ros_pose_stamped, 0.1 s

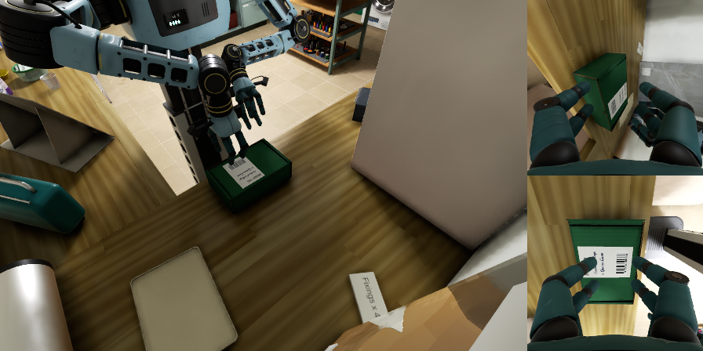R 451 -117 150, 0 0 -100, -100 0 0, 47, tips 19 -32 131, 19 31 131, -19 31 131, -19 -31 131. L 366 31 133, 83 -23 -50, 48 -13 87, 64, tips 18 40 131, 19 -40 131, -19 -40 131, -19 40 131. Base. Camera 942 -342 656, -54 36 -76, 61 79 -6
right_pose: {position: {x: 0.4513, y: -0.1168, z: 0.1496}, orientation: {x: -0.706, y: 0.708, z: -0.001, w: 0.001}}
right_gripper: {position: 0.0465}
right_thumb: {thumb_x: 0.0187, thumb_y: -0.0316, thumb_z: 0.1311}
right_index: {index_x: 0.0186, index_y: 0.0311, index_z: 0.1314}
right_middle: {middle_x: -0.0186, middle_y: 0.0312, middle_z: 0.1312}
right_ring: {ring_x: -0.0186, ring_y: -0.0315, ring_z: 0.1313}
left_pose: {position: {x: 0.3661, y: 0.0315, z: 0.1334}, orientation: {x: 0.687, y: 0.526, z: 0.301, w: 0.399}}
left_gripper: {position: 0.0638}
left_thumb: {thumb_x: 0.0181, thumb_y: 0.0401, thumb_z: 0.1309}
left_index: {index_x: 0.0186, index_y: -0.0399, index_z: 0.1308}
left_middle: {middle_x: -0.0186, middle_y: -0.0402, middle_z: 0.1313}
left_ring: {ring_x: -0.0186, ring_y: 0.0399, ring_z: 0.1308}
base: {forward: 0.0000, left: 0.0000, turn_left: 0.000}

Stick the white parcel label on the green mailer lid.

right_pose: {position: {x: 0.4533, y: -0.1265, z: 0.1620}, orientation: {x: -0.707, y: 0.708, z: -0.001, w: 0.000}}
right_gripper: {position: 0.0546}
right_thumb: {thumb_x: 0.0187, thumb_y: -0.0362, thumb_z: 0.1311}
right_index: {index_x: 0.0186, index_y: 0.0362, index_z: 0.1314}
right_middle: {middle_x: -0.0186, middle_y: 0.0362, middle_z: 0.1312}
right_ring: {ring_x: -0.0186, ring_y: -0.0359, ring_z: 0.1313}
left_pose: {position: {x: 0.3658, y: 0.0314, z: 0.1333}, orientation: {x: 0.687, y: 0.526, z: 0.301, w: 0.400}}
left_gripper: {position: 0.0640}
left_thumb: {thumb_x: 0.0181, thumb_y: 0.0403, thumb_z: 0.1309}
left_index: {index_x: 0.0186, index_y: -0.0403, index_z: 0.1308}
left_middle: {middle_x: -0.0186, middle_y: -0.0409, middle_z: 0.1312}
left_ring: {ring_x: -0.0186, ring_y: 0.0403, ring_z: 0.1308}
base: {forward: 0.0001, left: 0.0000, turn_left: 0.000}
